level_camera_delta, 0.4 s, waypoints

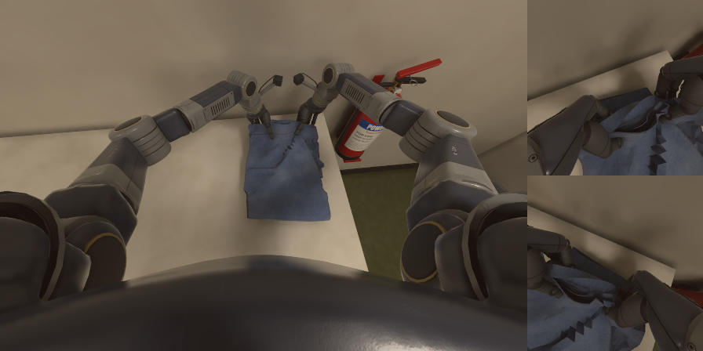R 134 627 464, -26 76 -59, -8 59 80, 3, tips 24 34 125, 21 56 127, 6 49 125, -13 47 122, -28 49 110. L 31 627 453, 43 75 -50, 9 -59 -81, 9, tips 10 -28 125, 22 -51 126, 5 -52 128, -14 -49 122, -28 -83 110. Base. Head 0 66. Camera 1538, 0 91 40, 100 0 0

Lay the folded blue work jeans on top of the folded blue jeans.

R501500500500500500497t497542478i498472487m499489494r500500500l500501500 L500496501501500500553t506522500i499464499m499465497r500461500l501496500 B500500500
